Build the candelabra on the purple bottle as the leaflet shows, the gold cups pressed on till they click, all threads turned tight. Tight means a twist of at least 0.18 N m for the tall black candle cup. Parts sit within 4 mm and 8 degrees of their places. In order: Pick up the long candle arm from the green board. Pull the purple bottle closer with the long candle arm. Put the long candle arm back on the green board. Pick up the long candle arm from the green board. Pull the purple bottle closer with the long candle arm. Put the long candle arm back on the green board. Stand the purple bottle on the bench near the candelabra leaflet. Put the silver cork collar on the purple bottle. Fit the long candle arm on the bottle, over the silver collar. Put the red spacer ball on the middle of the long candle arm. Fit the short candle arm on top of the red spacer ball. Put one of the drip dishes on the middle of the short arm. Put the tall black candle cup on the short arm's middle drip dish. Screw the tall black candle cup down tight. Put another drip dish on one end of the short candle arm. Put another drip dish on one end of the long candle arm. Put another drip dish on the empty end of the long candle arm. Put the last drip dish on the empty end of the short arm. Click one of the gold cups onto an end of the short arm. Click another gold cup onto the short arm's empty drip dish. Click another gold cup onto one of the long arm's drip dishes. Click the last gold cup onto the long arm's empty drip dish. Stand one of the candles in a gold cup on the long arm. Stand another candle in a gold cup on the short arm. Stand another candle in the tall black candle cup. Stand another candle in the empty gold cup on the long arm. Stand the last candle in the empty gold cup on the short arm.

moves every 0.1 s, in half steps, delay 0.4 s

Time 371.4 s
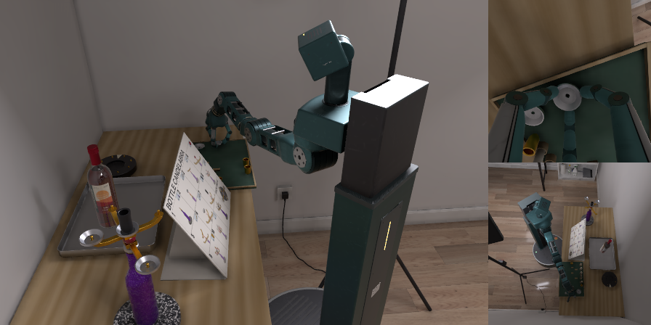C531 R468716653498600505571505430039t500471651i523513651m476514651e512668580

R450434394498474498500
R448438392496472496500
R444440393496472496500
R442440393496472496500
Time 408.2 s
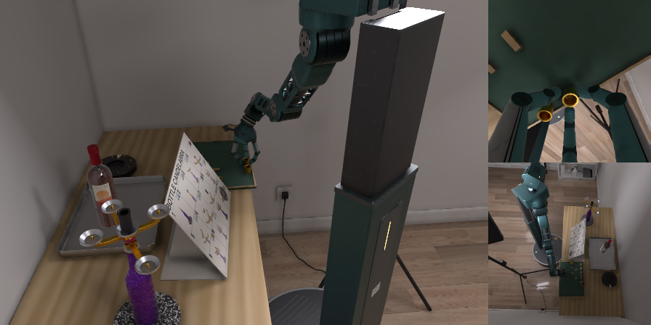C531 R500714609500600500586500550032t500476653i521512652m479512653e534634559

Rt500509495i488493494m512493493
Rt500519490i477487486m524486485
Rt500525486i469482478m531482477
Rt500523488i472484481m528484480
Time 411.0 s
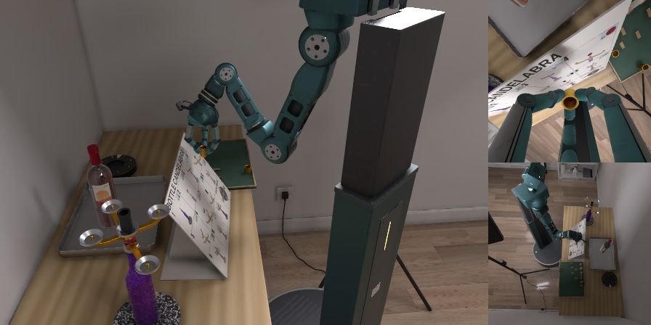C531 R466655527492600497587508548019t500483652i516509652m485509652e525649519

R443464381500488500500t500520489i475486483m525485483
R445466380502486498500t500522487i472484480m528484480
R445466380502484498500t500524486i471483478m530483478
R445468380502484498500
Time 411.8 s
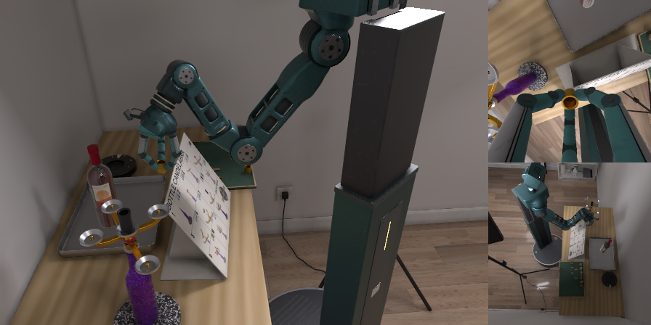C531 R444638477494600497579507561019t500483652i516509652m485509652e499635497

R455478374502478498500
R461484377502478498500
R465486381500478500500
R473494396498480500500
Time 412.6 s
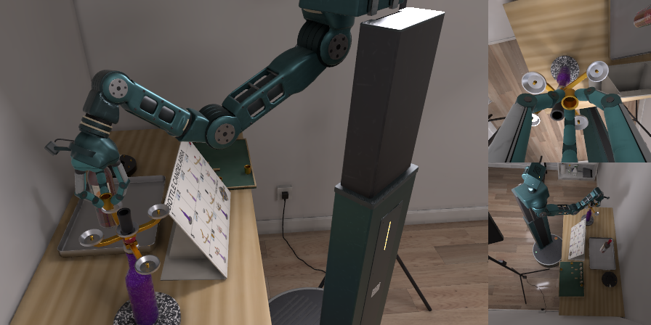C531 R425629426500600501558499581019t500483652i516509652m485509652e484605468

Rt500520489i475486483m526485482
Rt500516492i479488487m522487487
hold
Rm522487486
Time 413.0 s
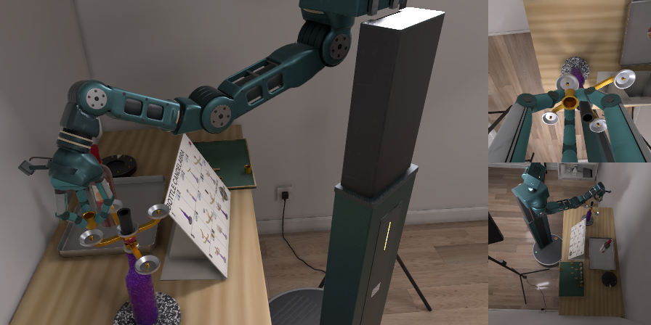C531 R422628411501600501550499586019t500483652i516509652m485509652e482592461

R498508502
R496520504
R498528504
R498526504
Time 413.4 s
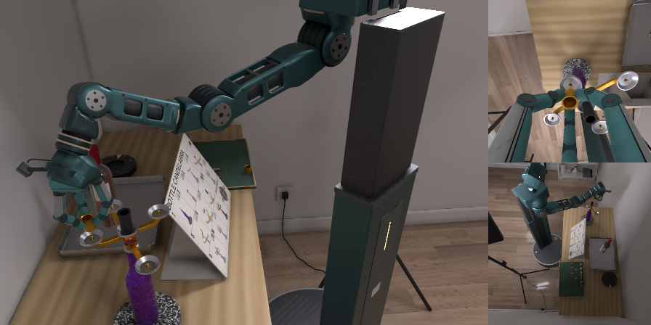C531 R421629411500600500550500587019t500483652i516509652m485509652e483591461

R500520502
R500518500
R502518500
R500518500
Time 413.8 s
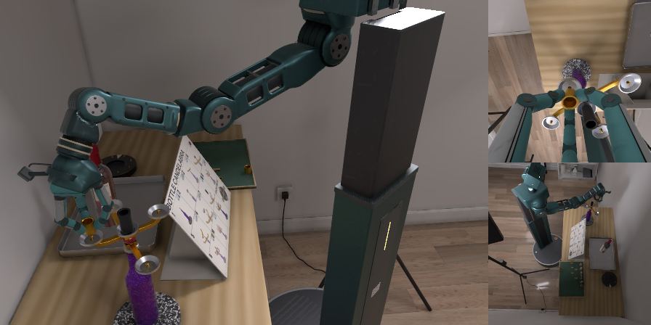C531 R421632411500600500550500587019t500483652i516509652m485509652e483593461

R500524502t500519490i477487485m524486484
R500528502t500521489i474485483m527484482
R500530502t500523487i471484480m529483479
Rm529483479
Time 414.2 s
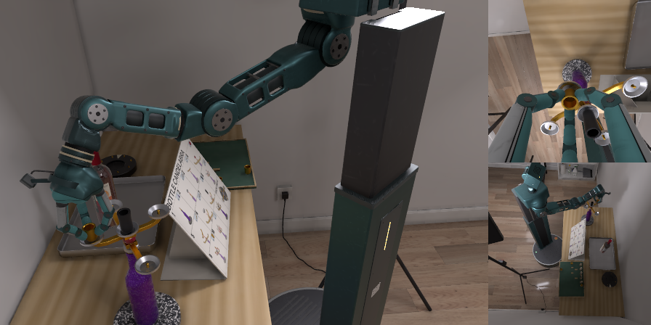C531 R421635411500600500550500587019t500483652i516509652m485509652e483595461

R500512500t500524486m529483479
R500498502t500523487
R500496500
R500496500
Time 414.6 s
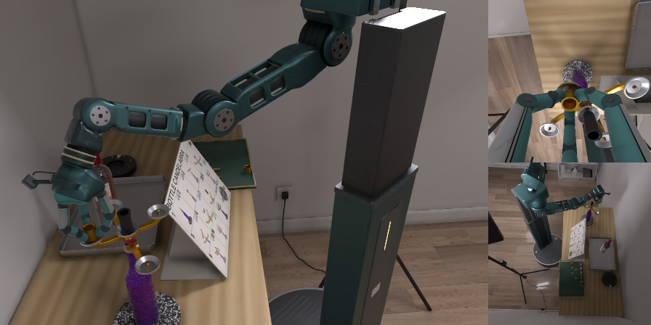C531 R421637411499600499550501587018t500483652i516509651m485508651e483596462

Rt500520489i475486484m525485483
R502496502t500516492i479489488m520487488
hold
Rm521487487
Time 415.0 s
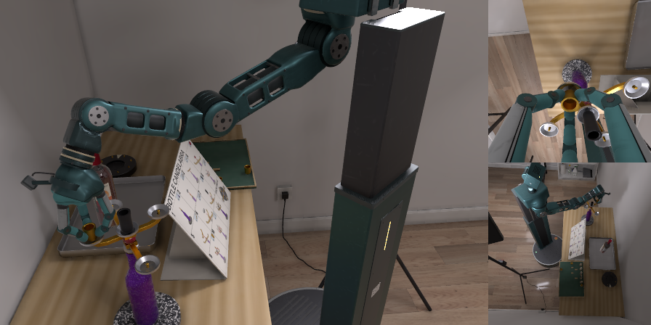C531 R421637411500600500550500587018t500483652i516509651m485508651e483595462

R500502500m521487487
R500508500
R502516502
R502522502t500517491i478488487m522486486
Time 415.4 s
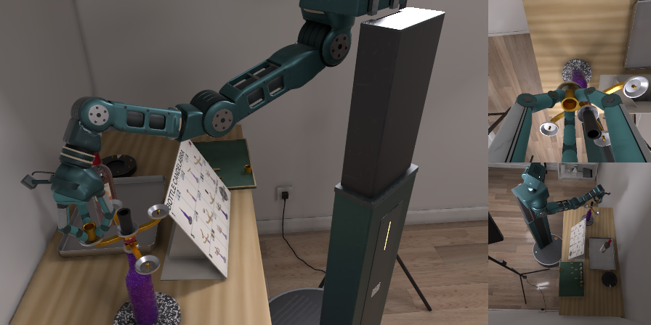C531 R421636411500600500550500587019t500483652i516509651m485509652e483595462

R500526500t500520489i476486484m525485483
R500526500t500522488i473485482m527483481
R500520502t500524487i471484480m529482479
R500504500m528483479
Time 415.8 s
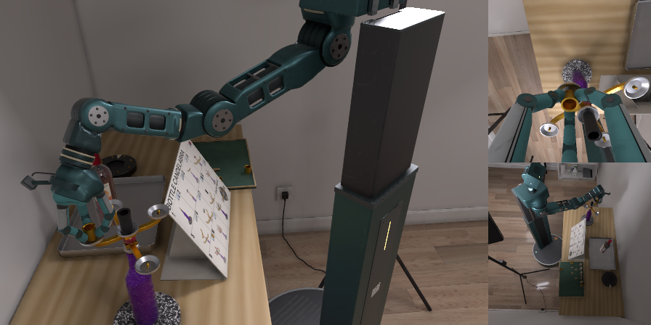C531 R421637411499600500550501587019t500483652i516509651m485509652e483595462

R500492500m528483479
R500492502m528482479
Rt500521488i474485483m526484482
Rt500523486i472484480m528483479
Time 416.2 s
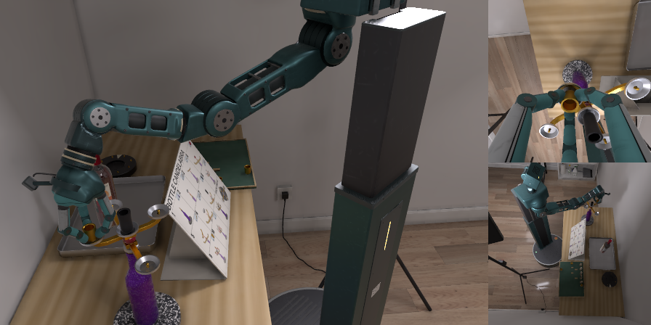C531 R421637411499600499550501587018t500483651i515509651m485508651e483596462

Rt500524486i471484480m529482479
R502498502m528482479
Rm528482479
hold
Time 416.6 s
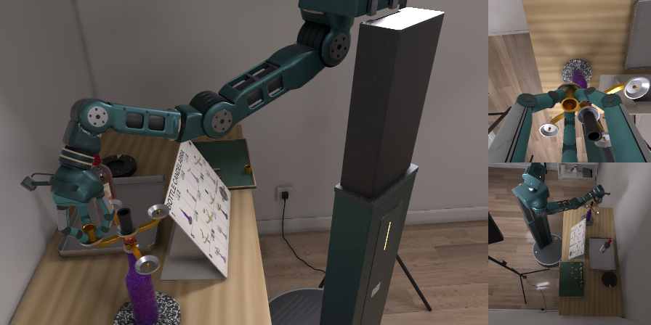C531 R421637411500600500550500587018t500483652i516509651m485509651e483595462

hold
hold
hold
hold
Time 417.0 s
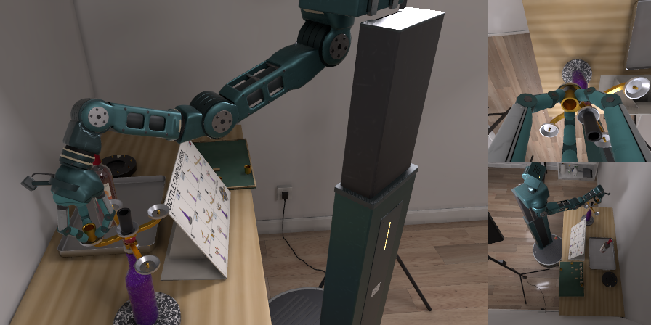C531 R421637411500600500550500587018t500483652i516509651m485509652e483596462

hold
R502496502t500521489i475486484m525484483
R500494502500502500500t500509496i489494494m511493494
Rt500499500i500500501m500500501
R500494502500502500500i501500500m499500500
R502496502500504500500t500499499i501501499m499501499
R502494502t500499499i501501499m499501499
R502480504498502500500t500497499i504502499m496502499
R501462514498502500500t500495500i505503500m495503500
R508454547498508500500t500494501i504502501
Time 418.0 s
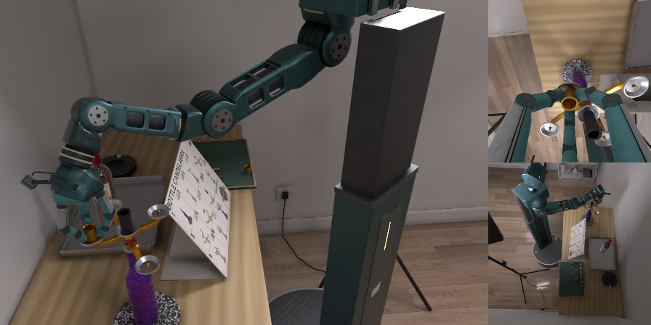C531 R421636411500600500551500586023t500480652i517510652m483510653e483595462

R515458583498514502500
R526476612498518502500t500499501
R534492628500520500500
R540510631500520500500t500501500
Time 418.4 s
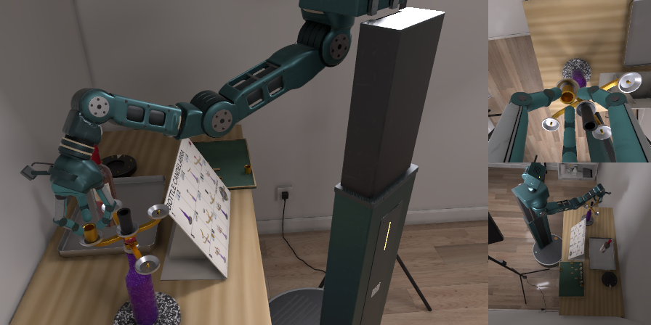C531 R421631413500600499553501585032t500475652i521512651m479512652e483595462

R546520628498518502500
R553530626498518502500
R557534623498516502500
R559540621498516500500
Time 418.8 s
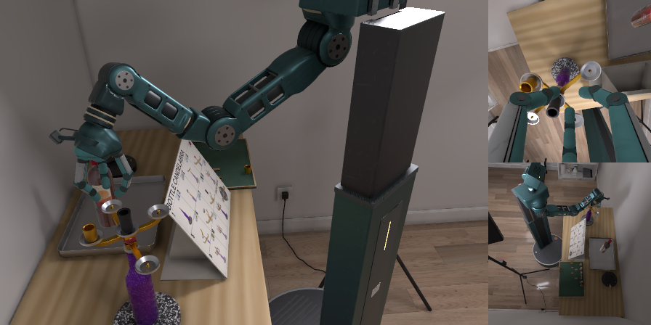C531 R426626436497600497564504577036t500473653i522513652m478513652e484610472

R561542619498514500500
R561546617500514500500
R561548615500512502500
R560548613500510500500
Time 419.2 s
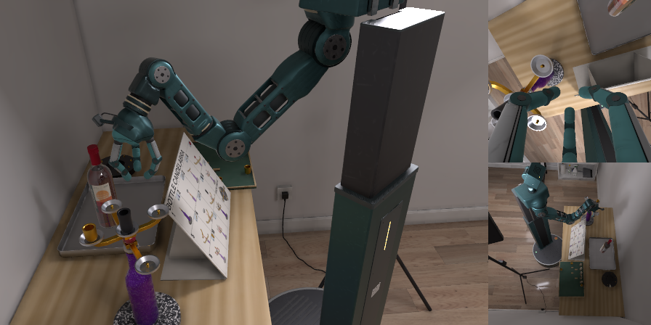C531 R437632462493600495572508568036t500474653i522513652m478513652e491626486

R561550615500510500500
R559552615500508498500
R557554615502508498500
R554554614504506496500
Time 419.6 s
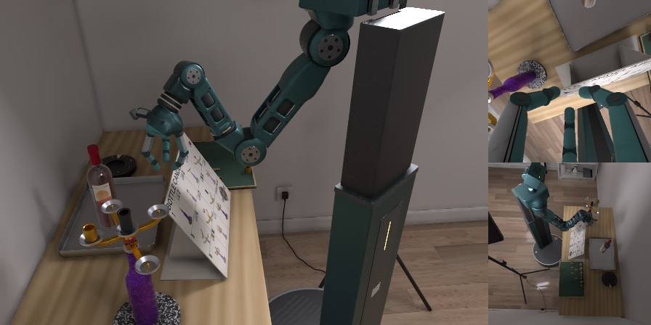C531 R449641485491599495578511561036t500474653i522513652m478513652e503639501

R552554612504504496500
R550556612504504496500
R550558612504502496500
R548560612504502496500
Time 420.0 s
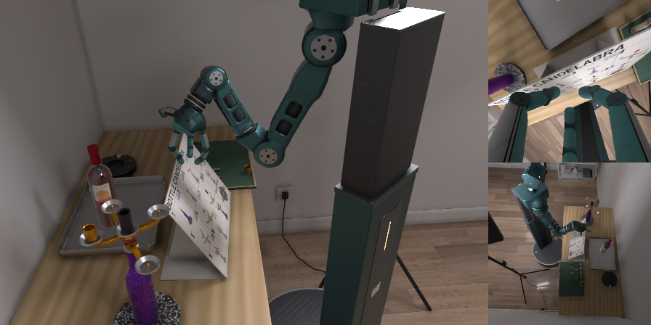C531 R461652509491599495582510556036t500474653i522513652m478513652e519647512

R548560612506500495500
R548564610506498495500
R548566608504496496500
R548568606504496496500
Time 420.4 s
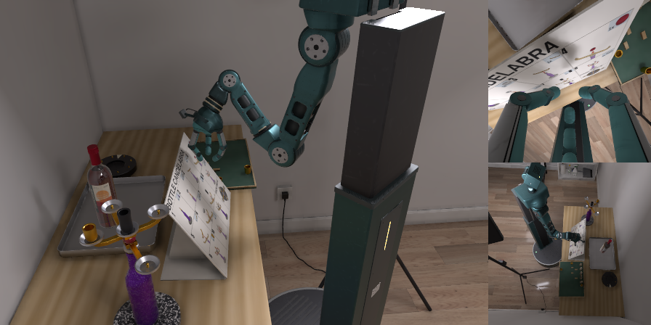C531 R472663533493600497583507555036t500474653i522513652m478513652e531651518

R548568606504496496500
R548570606504494496500
R547572604504492496500
R545570600502492496500
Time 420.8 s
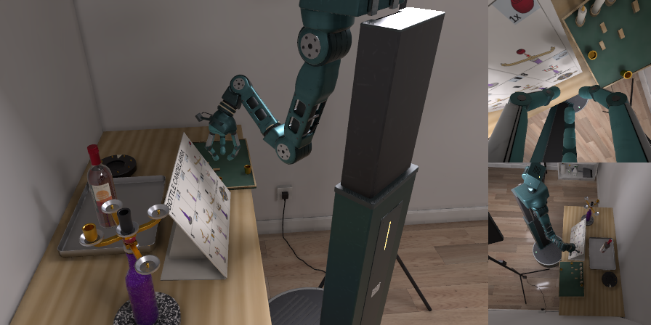C531 R482677555496600498583504556036t500474653i522513652m478513652e537651522

R543564595502492498500
R537552581502492498500
R530542564504494498500
R520528544502496498500
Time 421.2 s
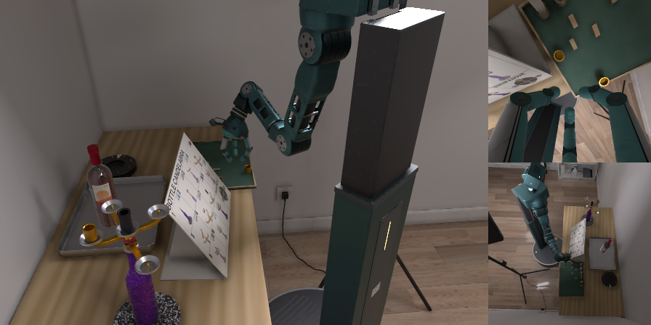C531 R492692577498600499580502560036t500474653i522513652m478513652e538650530

R515518529502496500500
R507508513502498500500
hold
hold
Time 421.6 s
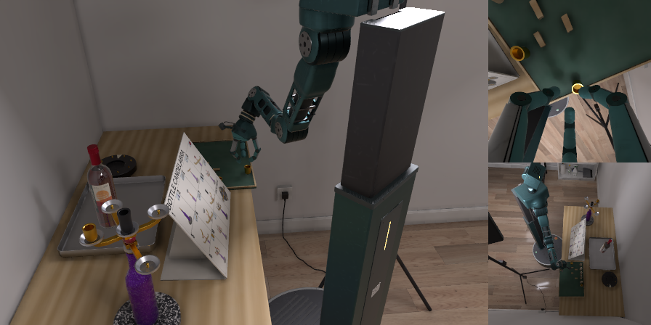C531 R499702592500600499577501563036t500474653i522513652m478513652e537645541

hold
hold
R502510500
R504524500
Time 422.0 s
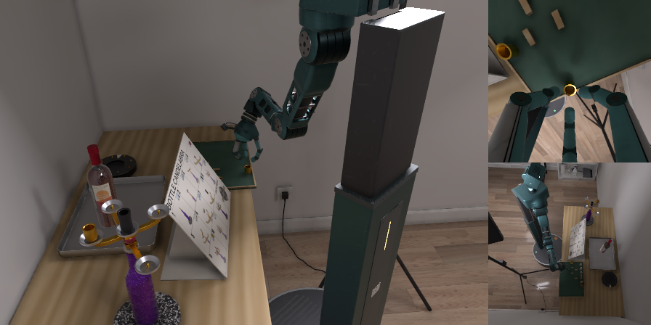C531 R501704595500600500576500564036t500474653i522513652m478513652e537644545

R502536500
R502540500
R500536500
R500528500t500503500i498499501m501499501
R500520500t500506500i496498501m503498501
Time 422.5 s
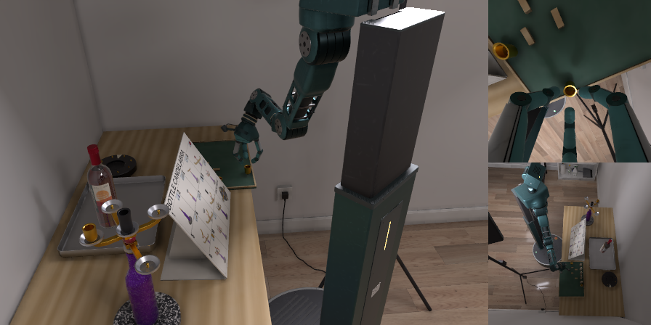C531 R501706595500600500577500564036t500474653i522513652m478513652e537644544

R500514500i496497500m504498500
Rt500506500i494497500m505497500
Rt500506500i494497500m505497500
Rt500506500i495497500m505497500
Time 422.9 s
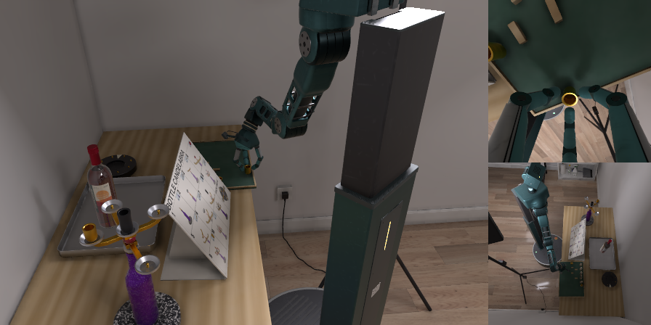C531 R501714595500600500577500564035t500474653i522513653m478513652e537643545

Rt500505498i493496497m507496497
Rt500514492i481489488m519489489
Rt500523486i471483479m529483479
Rt500525484i469482476m531482476
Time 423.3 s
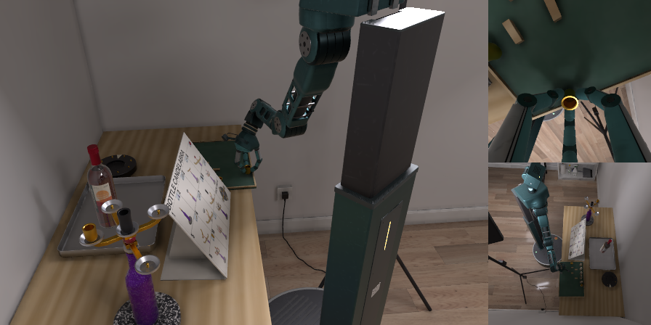C531 R501715595500600500577500564023t500481653i517510653m482510653e537643546

Rt500525485i470483477m530482477
R500496500t500524486
R500480498
R495460490
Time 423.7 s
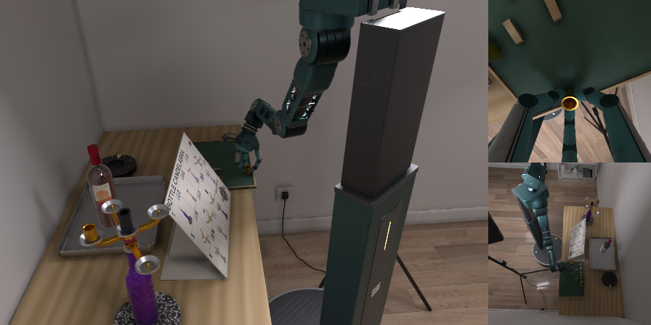C531 R501715595500600500577500564019t500483652i515509653m484509653e537643546

R485438465500502500500
R472424438
R462422413500502500500
R455428400500502500500
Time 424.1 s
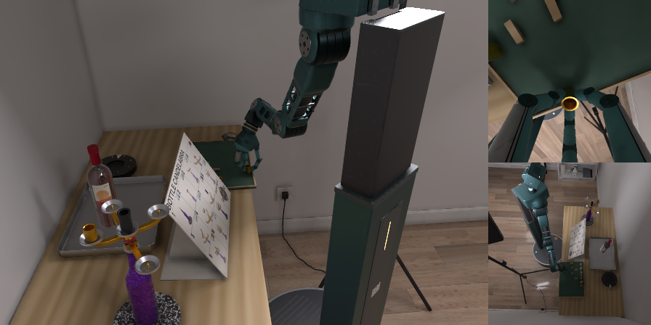C531 R501714595500600500577500564019t500483652i515509652m484509652e537643545

R452434390
R452436388498502500500
R454438388
R454438386
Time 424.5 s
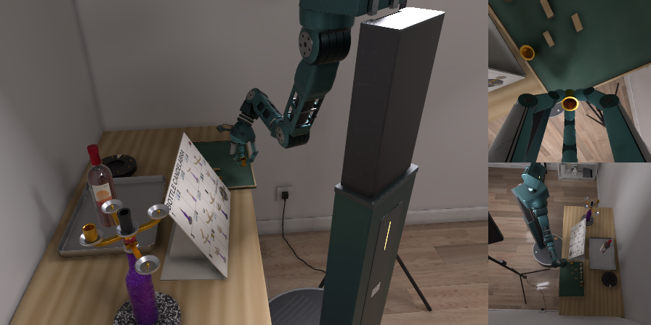C531 R496700584500600501577500564019t500483652i515509652m484509652e538648535

R456440386
R456440386498498502500
R455440384496496502500
R453440384
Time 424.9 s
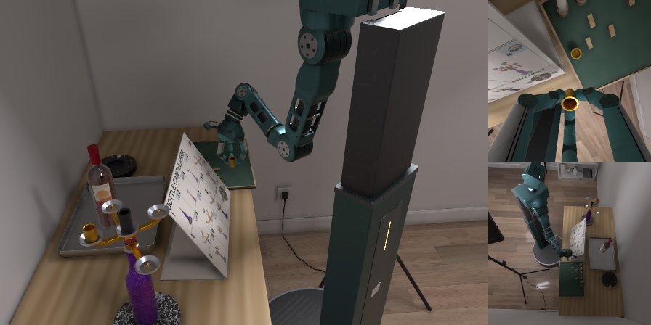C531 R487686561500600501578500563019t500483652i515509652m484509652e538651523

R453442384496496500500
R455444384496496502500
R455444382494496503500
R455444382494494503500
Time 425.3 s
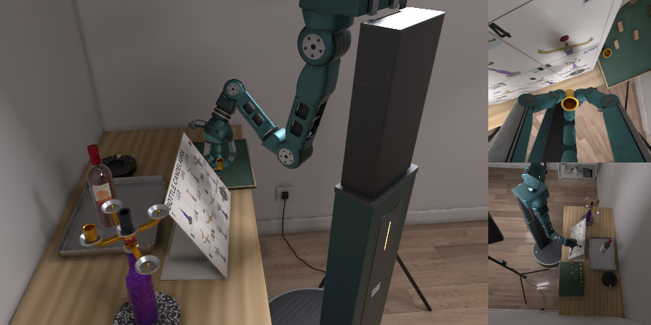C531 R478673538499600501577500564019t500483652i515509652m484509652e537652517

R457446381494494505500
R459448381494494505500
R461446381494492505500
R463446381494490503500
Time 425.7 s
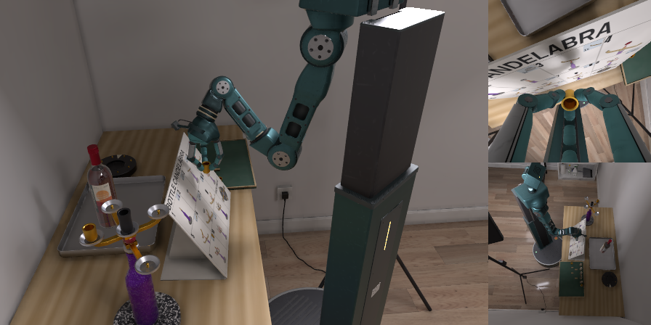C531 R469662514498600499575502566019t500483652i515509652m484509652e528651513

R465446379494488503500
R469444378496488502500
R473444378498486502500
R477446378500484502500
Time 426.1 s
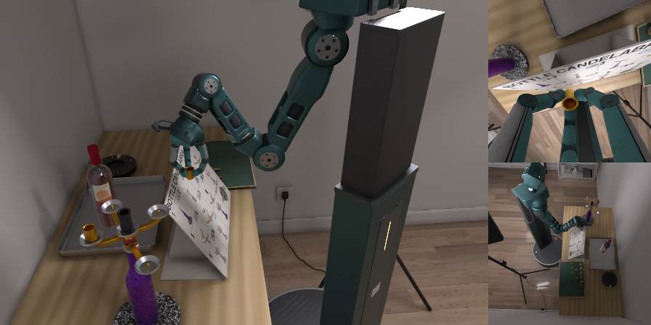C531 R460651489496600496572506569019t500483652i515509652m484509652e516646505

R485450383504482500500
R492456388506480497500
R497466404506482497500
R499476422506484497500
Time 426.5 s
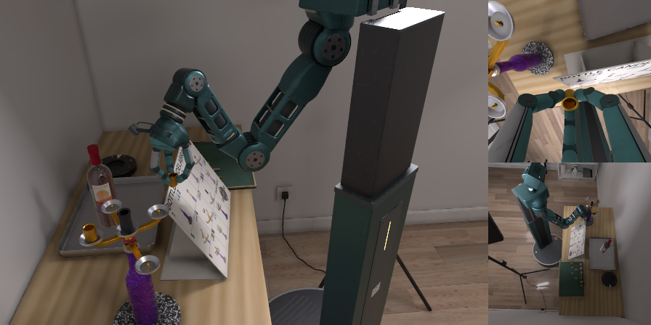C531 R454639464496600494566508575019t500483652i515509652m484509652e503638491

R501484444504488498500
R503490464502492498500
R503496484
hold
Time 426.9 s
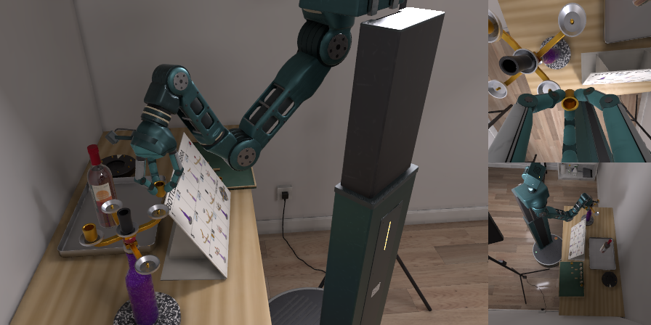C531 R451631441498600497555503583019t500483652i515509652m484509652e496627476

hold
R498514502
R498528500
R498532500502500500500
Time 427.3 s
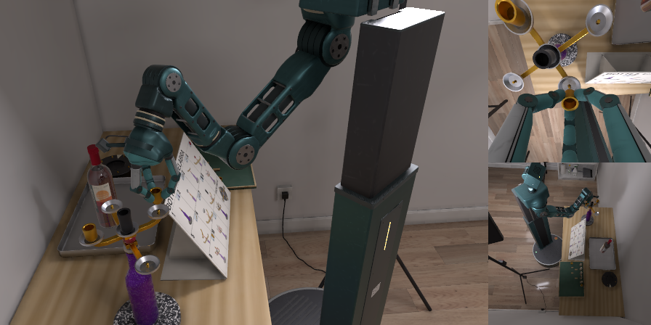C531 R452628432500600500550500587019t500483652i515509652m484509652e495622470

R500526500
R500522502
R500518502
R500518502
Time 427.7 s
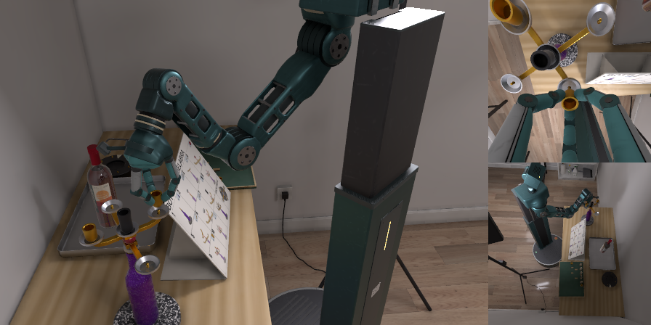C531 R452631432500600500550500587019t500483652i515509652m484509652e496624471

R500520500
R500526500
R500532500
hold
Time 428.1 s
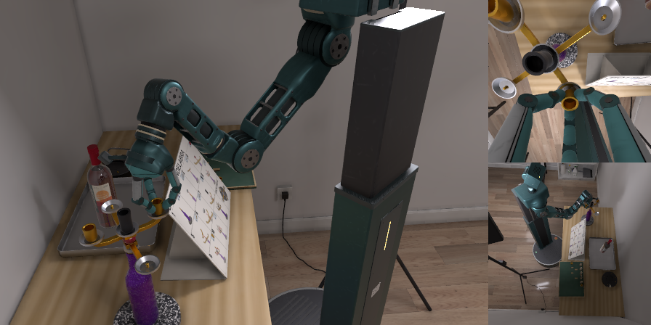C531 R451636432500600500550500587019t500483652i515509652m484509652e498626472

R500518500
R500502500
R500488500
R500488500
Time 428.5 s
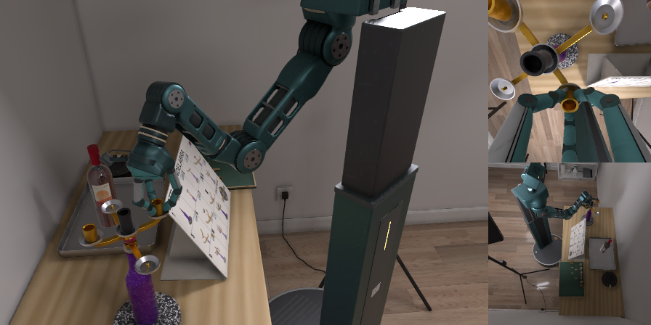C531 R452638432499600500550501587018t500484652i515508651m484509651e499627472

R500488500t500522487i473485481m527485482
Rt500524486i471483478m529483479
hold
R502498502500500500500
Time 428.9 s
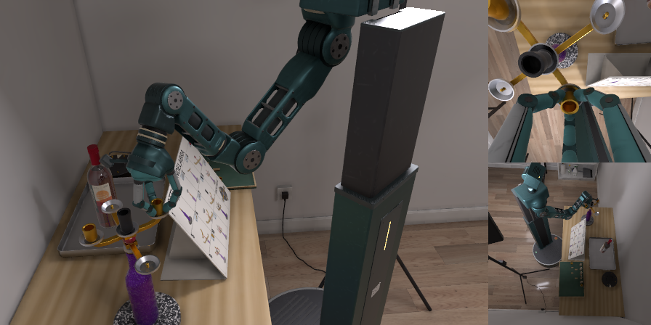C531 R451638432500600500550500587018t500483652i514508651m484509651e499627472

hold
hold
hold
R502498502
hold
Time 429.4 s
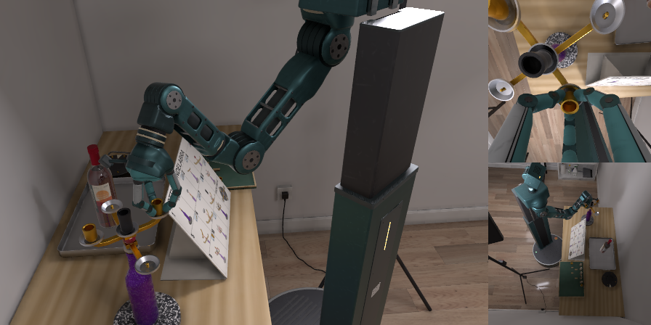C531 R451638432500600501550499587018t500484652i515508652m484509651e499627472

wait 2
Rt500523487i472484480m528484480
R500494500500502500500t500511494i485492492m515491492
R500490500t500499500i499500500m501500500
R500490500498502500500i501500500m499500500
R500492500498502500500t500499500i501501500m499501500
R500496502500504500500t500499500i501500499m499500499
R500496502t500497500i502501499m498501499
R500482504500504502500t500493500i505503500m495503500
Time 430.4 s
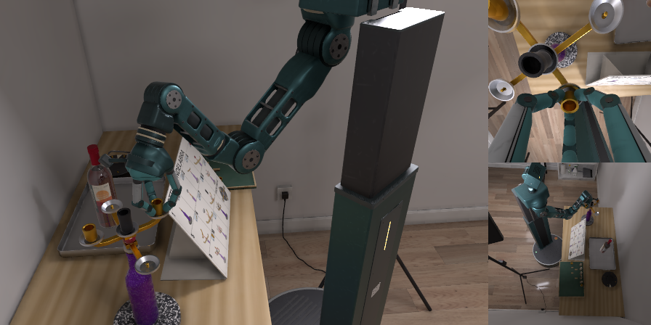C531 R451637432500600501551499586021t500482652i516509653m483510653e499627472

R497466514498506504500m495503500
R488464545497512506500m497502500
R481472580495522509500i502501500
R480494610495530509500
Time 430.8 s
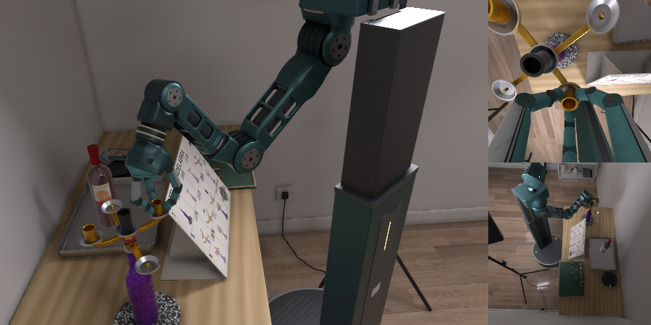C531 R451636432500600500553500585026t500479652i518510652m481511652e498626472

R483514628495534507500
R494532633496532504500
R506538630498530502500
R517544627500528500500
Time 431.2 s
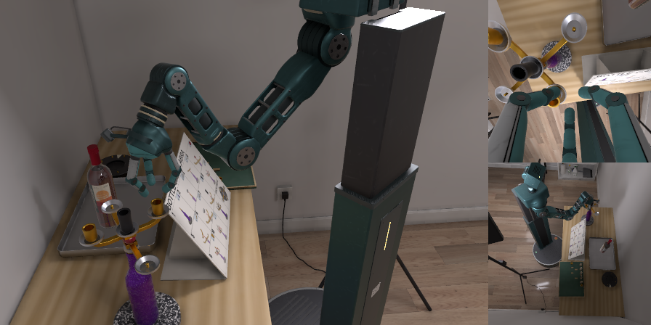C531 R448629443495600497562505578036t500474652i522513652m477513652e496626475

R525546626500526498500
R533544626500522498500
R537542625500520498500
R541540625502518498500
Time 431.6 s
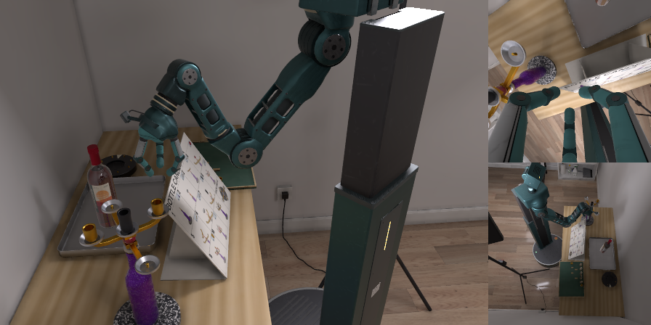C531 R448636471491599496578510562037t500474652i523513652m477513652e499635491

R543536625502516498500
R545534624500514498500
R543532625500514496500
R543534625500514496500
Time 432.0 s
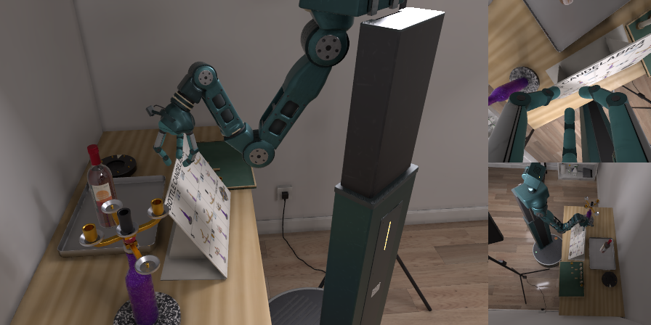C531 R455645497491600496587510549037t500474652i523513652m477513652e510643505

R543540623500512498500
R543548621500510498500
R541556619502510498500
R536566611502508498500
